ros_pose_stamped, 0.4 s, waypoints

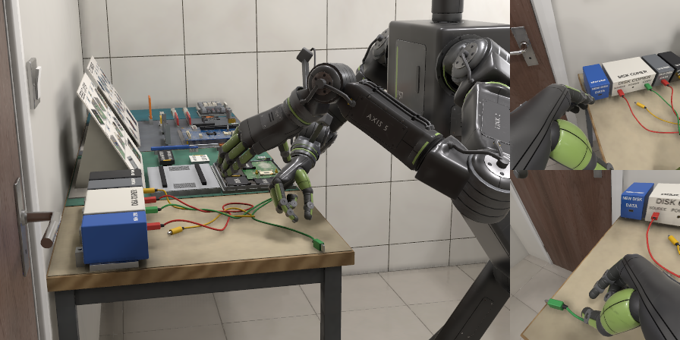R 354 67 49, -16 64 -75, 97 22 -2, 6, tips 15 32 124, 15 62 126, 7 44 74, -10 40 66, -21 39 59. L 466 188 202, 1 -58 -82, -100 -2 0, 96, tips 15 12 123, 21 -106 124, 4 -106 125, -13 -107 122, -28 -104 102. Base. Camera 688 1448 515, -17 -95 -25, -98 18 -2
right_pose: {position: {x: 0.3540, y: 0.0671, z: 0.0494}, orientation: {x: -0.586, y: -0.728, z: -0.214, w: 0.285}}
right_gripper: {position: 0.0057}
right_thumb: {thumb_x: 0.0154, thumb_y: 0.0319, thumb_z: 0.1244}
right_index: {index_x: 0.0155, index_y: 0.0616, index_z: 0.1257}
right_middle: {middle_x: 0.0066, middle_y: 0.0437, middle_z: 0.0742}
right_ring: {ring_x: -0.0097, ring_y: 0.0405, ring_z: 0.0657}
right_little: {little_x: -0.0213, little_y: 0.0391, little_z: 0.0594}
left_pose: {position: {x: 0.4661, y: 0.1885, z: 0.2023}, orientation: {x: 0.680, y: -0.668, z: 0.215, w: 0.212}}
left_gripper: {position: 0.0960}
left_thumb: {thumb_x: 0.0150, thumb_y: 0.0120, thumb_z: 0.1231}
left_index: {index_x: 0.0211, index_y: -0.1056, index_z: 0.1242}
left_middle: {middle_x: 0.0040, middle_y: -0.1062, middle_z: 0.1253}
left_ring: {ring_x: -0.0126, ring_y: -0.1069, ring_z: 0.1215}
left_little: {little_x: -0.0282, little_y: -0.1044, little_z: 0.1022}
base: {forward: 0.0000, left: 0.0000, turn_left: 0.000}

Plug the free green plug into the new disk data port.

right_pose: {position: {x: 0.3465, y: 0.0705, z: 0.0474}, orientation: {x: -0.569, y: -0.746, z: -0.214, w: 0.273}}
right_thumb: {thumb_x: 0.0160, thumb_y: 0.0313, thumb_z: 0.1246}
right_index: {index_x: 0.0155, index_y: 0.0619, index_z: 0.1251}
right_middle: {middle_x: 0.0065, middle_y: 0.0437, middle_z: 0.0736}
right_ring: {ring_x: -0.0097, ring_y: 0.0405, ring_z: 0.0659}
right_little: {little_x: -0.0208, little_y: 0.0391, little_z: 0.0592}
left_pose: {position: {x: 0.4658, y: 0.1876, z: 0.2015}, orientation: {x: 0.680, y: -0.669, z: 0.216, w: 0.211}}
base: {forward: 0.0000, left: 0.0001, turn_left: 0.000}
